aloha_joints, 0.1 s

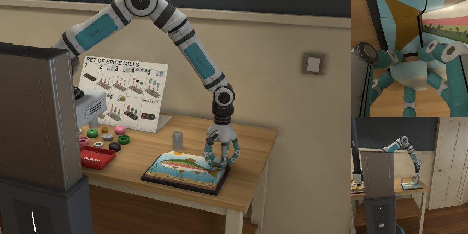R joints 70 47 99 0 35 -99, 249 -509 40, 0 1 -100, 88 48 0, 46, tips 0 -28 146, 31 -10 146, 19 26 147, -20 27 146, -29 -9 146. Torso joints 783. Base. Camera -1039 -856 781, 85 34 -40, 37 -93 -1
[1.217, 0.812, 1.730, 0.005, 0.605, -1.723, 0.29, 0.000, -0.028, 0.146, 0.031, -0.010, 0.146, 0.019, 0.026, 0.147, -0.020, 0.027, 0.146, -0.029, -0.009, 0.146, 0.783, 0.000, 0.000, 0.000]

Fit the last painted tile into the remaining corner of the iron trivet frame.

[1.218, 0.821, 1.728, 0.005, 0.598, -1.725, 0.20, 0.000, -0.023, 0.144, 0.020, -0.004, 0.141, 0.007, 0.017, 0.141, -0.008, 0.020, 0.141, -0.018, -0.008, 0.141, 0.783, 0.000, 0.000, 0.000]
